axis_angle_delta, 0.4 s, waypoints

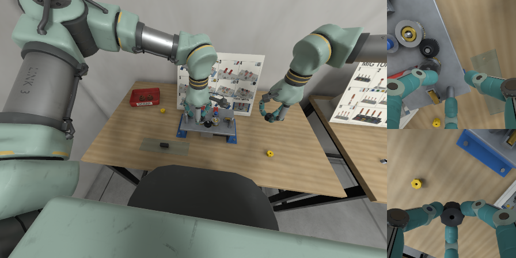R 482 -242 172, 0 0 -100, 100 3 0, 26, tips 0 -20 146, 19 11 146, -18 11 146. L 458 42 151, 0 0 -100, -99 -14 0, 39, tips 0 27 146, 24 -15 147, -23 -14 146. Base. Camera 100 8 543, 60 8 -80, 14 -99 0

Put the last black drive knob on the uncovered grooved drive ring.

right position: 2.2 9.5 0.6; rotation: 0.01 0.02 1.00 6.7; gripper: 1.1; thumb: -0.1 1.0 -0.4; index: -1.2 -0.6 -0.5; middle: 1.3 -0.8 -0.6
left position: -5.0 3.5 -2.3; rotation: 0.00 0.00 1.00 55.6; gripper: 4.0; thumb: 0.0 0.0 0.0; index: 0.0 0.1 0.0; middle: -0.1 0.0 0.1
base: 0.0 0.0 0.0
